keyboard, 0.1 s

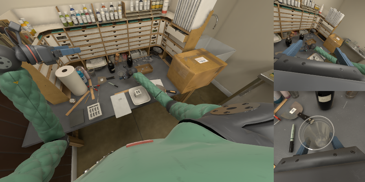R -170 753 769, -65 68 35, 47 -1 88, 64. L -303 223 408, 60 26 76, 80 -22 -56, 110. Camera 799, 0 80 60, 100 0 0

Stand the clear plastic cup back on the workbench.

R> z26
